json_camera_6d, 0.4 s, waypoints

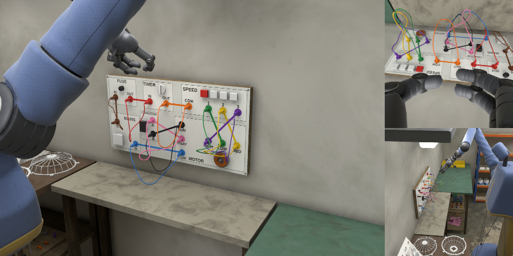R -175 -202 1343, 40 54 74, -86 -7 51, 21, tips 0 -22 158, 15 21 160, -15 21 160. Base. Camera 1526, -1 -96 -29
{"arm": {"position": [-0.175, -0.202, 1.343], "rotation": [-0.331, 0.839, -0.431, -0.856, -0.074, 0.512], "gripper": 0.021, "thumb": [0.000, -0.022, 0.158], "index": [0.015, 0.021, 0.160], "middle": [-0.015, 0.021, 0.160]}, "base": [0.000, 0.000, 0.000]}

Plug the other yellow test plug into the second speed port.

{"arm": {"position": [-0.177, -0.203, 1.344], "rotation": [-0.330, 0.840, -0.431, -0.856, -0.073, 0.513], "gripper": 0.021, "thumb": [0.000, -0.022, 0.159], "index": [0.015, 0.021, 0.160], "middle": [-0.015, 0.020, 0.160]}, "base": [0.000, 0.000, 0.000]}
